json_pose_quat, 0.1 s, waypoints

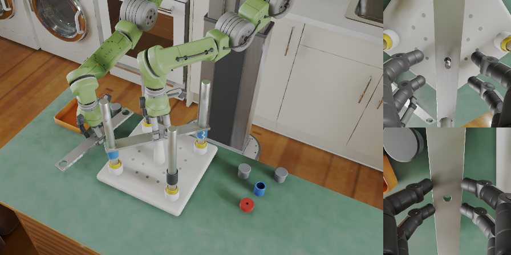R 593 -238 56, -2 1 -100, 18 98 0, 32, tips 18 -24 146, 18 24 146, -18 24 146, -18 -24 146. L 565 -4 191, 0 1 -100, 71 70 1, 57, tips 19 37 146, 18 -37 147, -18 -37 146, -18 37 147. Base. Camera 1264 419 1081, -62 -27 -74, -44 90 4
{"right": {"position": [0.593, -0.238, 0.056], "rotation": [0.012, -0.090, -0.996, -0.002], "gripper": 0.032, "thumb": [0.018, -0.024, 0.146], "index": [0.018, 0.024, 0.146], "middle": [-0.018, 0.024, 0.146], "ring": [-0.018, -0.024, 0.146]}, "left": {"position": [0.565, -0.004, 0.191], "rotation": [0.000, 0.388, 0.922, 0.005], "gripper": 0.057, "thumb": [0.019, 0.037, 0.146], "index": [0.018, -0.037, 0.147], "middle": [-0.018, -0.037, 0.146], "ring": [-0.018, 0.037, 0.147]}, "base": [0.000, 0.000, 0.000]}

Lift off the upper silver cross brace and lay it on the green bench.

{"right": {"position": [0.594, -0.237, 0.018], "rotation": [0.007, -0.091, -0.996, -0.002], "gripper": 0.017, "thumb": [0.018, -0.006, 0.140], "index": [0.018, -0.002, 0.136], "middle": [-0.018, -0.001, 0.137], "ring": [-0.018, 0.001, 0.137]}, "left": {"position": [0.566, -0.005, 0.191], "rotation": [-0.001, 0.386, 0.923, 0.002], "gripper": 0.056, "thumb": [0.019, 0.036, 0.147], "index": [0.018, -0.036, 0.147], "middle": [-0.018, -0.036, 0.146], "ring": [-0.018, 0.036, 0.147]}}
